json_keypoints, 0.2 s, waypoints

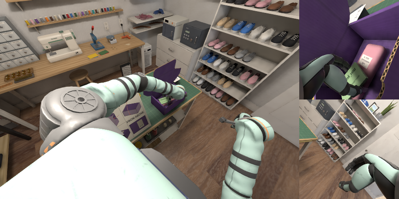R 502 -113 228, 20 -2 -98, 97 -11 20, 30, tips 12 18 104, 18 60 105, 3 60 105. L 533 298 51, -11 5 -99, -46 -89 0, 50, tips 13 -7 104, 18 -69 105, 4 -70 105. Base. Head 41 52. Camera 51 51 713, 46 41 -79, 66 -75 0
{"right": {"points": [478.4, -110.8, 345.1, 478.2, -110.5, 222.5, 526.6, -115.9, 232.5], "thumb": [12.4, 18.0, 104.4], "index": [17.8, 60.2, 105.3], "middle": [3.4, 60.5, 105.2]}, "left": {"points": [546.0, 291.1, 169.8, 517.1, 266.4, 50.7, 549.0, 328.7, 50.6], "thumb": [13.2, -7.0, 104.4], "index": [17.9, -69.4, 105.5], "middle": [3.6, -69.7, 105.2]}, "base": [0.0, 0.0, 0.000], "head": [0.719, 0.901]}

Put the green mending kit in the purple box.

{"right": {"points": [478.2, -110.2, 345.2, 477.7, -110.2, 222.6, 526.6, -115.0, 232.7], "thumb": [12.3, 18.1, 104.4], "index": [17.9, 61.0, 105.9], "middle": [4.4, 59.7, 105.2]}, "left": {"points": [545.0, 292.0, 170.8, 519.3, 272.8, 51.8, 544.7, 323.7, 51.7], "thumb": [13.1, -5.9, 104.4], "index": [17.8, -70.4, 105.4], "middle": [3.6, -70.7, 105.2]}, "base": [-0.1, 0.4, -0.001]}
